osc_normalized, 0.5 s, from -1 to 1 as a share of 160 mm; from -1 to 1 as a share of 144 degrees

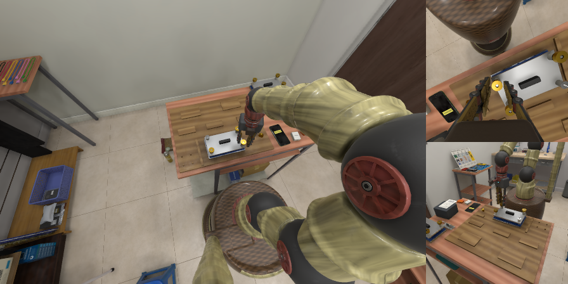R 353 -47 102, 0 0 -100, 34 94 0, 33. Camera 36 177 753, 46 -10 -88, -21 -98 0

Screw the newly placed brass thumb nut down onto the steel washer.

[0.003, 0.003, -0.002, 0.000, 0.000, 0.002, 0.74]
